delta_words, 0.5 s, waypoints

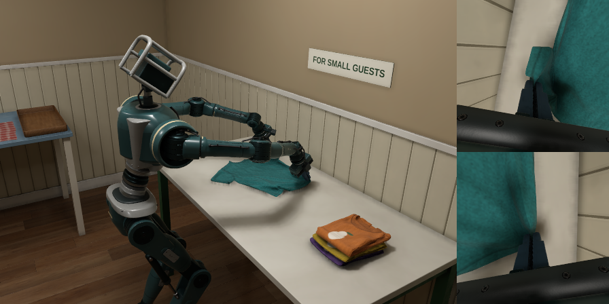R 373 834 1707, 42 84 34, 67 -54 51, 3. L 219 780 1962, 44 83 35, -66 56 -50, 3. Base. Camera 874, 0 38 92, 100 0 0

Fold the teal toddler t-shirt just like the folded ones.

R left 7 up 2 near 5 tipnear 5 tipleft 6 close 3 L left 48 up 9 near 37 tipnear 6 tipleft 8 close 3 B500500500
